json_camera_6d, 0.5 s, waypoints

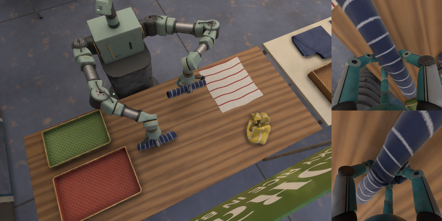R -64 183 1196, 8 54 84, -40 -75 53, 37, tips 0 -40 147, 12 16 143, -13 15 143. L 126 -149 1210, 1 40 92, 41 83 -37, 45, tips 0 39 148, 19 -18 145, -19 -18 144. Base. Camera 1203, 1 -37 -93
{"right": {"position": [-0.064, 0.183, 1.196], "rotation": [-0.913, 0.376, -0.156, -0.399, -0.751, 0.527], "gripper": 0.037, "thumb": [0.000, -0.040, 0.147], "index": [0.012, 0.016, 0.143], "middle": [-0.013, 0.015, 0.143]}, "left": {"position": [0.126, -0.149, 1.210], "rotation": [0.911, -0.382, 0.159, 0.413, 0.833, -0.369], "gripper": 0.045, "thumb": [0.000, 0.039, 0.148], "index": [0.019, -0.018, 0.145], "middle": [-0.019, -0.018, 0.144]}, "base": [0.000, 0.000, 0.000]}

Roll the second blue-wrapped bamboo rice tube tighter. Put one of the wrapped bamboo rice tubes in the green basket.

{"right": {"position": [-0.064, 0.183, 1.200], "rotation": [-0.914, 0.375, -0.157, -0.399, -0.752, 0.524], "gripper": 0.023, "thumb": [0.000, -0.017, 0.140], "index": [0.005, 0.002, 0.138], "middle": [-0.006, 0.003, 0.138]}, "left": {"position": [0.126, -0.149, 1.209], "rotation": [0.911, -0.382, 0.158, 0.413, 0.832, -0.370], "gripper": 0.031, "thumb": [0.000, 0.019, 0.142], "index": [0.011, -0.007, 0.140], "middle": [-0.011, -0.006, 0.140]}, "base": [0.000, 0.000, 0.000]}
